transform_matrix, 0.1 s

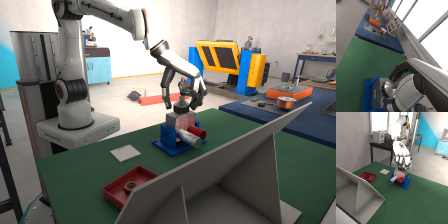R 621 43 160, 1 -1 -100, 79 62 0, 66, tips 21 22 177, 33 110 178, 9 110 178, -14 57 93, -30 55 84. Camera 927 -580 381, -47 81 -34, 86 51 3
matrix: -0.616 0.788 0.011 0.621 0.788 0.616 -0.009 0.043 -0.013 0.003 -1.000 0.160; gripper: 0.066; thumb: 0.021 0.022 0.177; index: 0.033 0.110 0.178; middle: 0.009 0.110 0.178; ring: -0.014 0.057 0.093; little: -0.030 0.055 0.084

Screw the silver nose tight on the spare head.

matrix: -0.825 0.564 0.002 0.621 0.564 0.825 -0.001 0.044 -0.002 0.000 -1.000 0.159; gripper: 0.067; thumb: 0.021 0.023 0.177; ring: -0.014 0.058 0.093
